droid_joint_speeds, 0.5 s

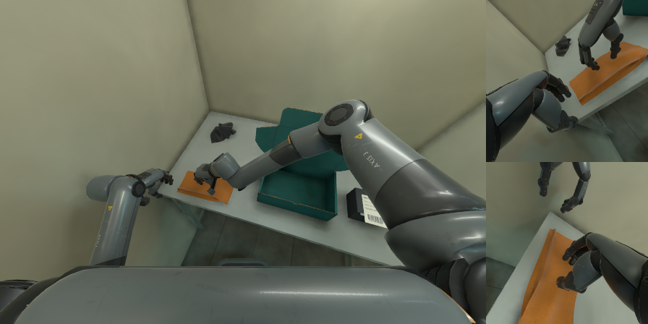R joints 83 19 -118 91 24 -22 81, 461 159 48, 0 0 -100, 47 88 0, 36, tips 17 20 124, 26 73 124, 6 73 125, -15 74 121. L joints -22 18 4 130 30 -71 -14, 417 318 92, 0 -1 -100, -96 29 -1, 44, tips 17 -17 123, 26 -77 125, 6 -77 124, -15 -77 121. Torso joints 759. Base. Head 0 54. Camera 123 0 684, 58 0 -81, 0 -100 0

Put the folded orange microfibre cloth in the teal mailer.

[0.11, -0.16, -0.15, -0.25, 0.15, 0.42, -0.22, 0.62, 0.000, 0.000, 0.000, 0.000, 0.000, 0.000, 0.000, 0.000, 0.000, 0.000, 0.000, 0.000, 0.00, 0.00, 0.00, 0.00, 0.00, 0.00, 0.00, 0.55, 0.000, 0.000, 0.000, 0.000, 0.000, 0.000, 0.000, 0.000, 0.000, 0.000, 0.000, 0.000, 0.000, 0.000, 0.000, 0.000, 0.00, 0.00]
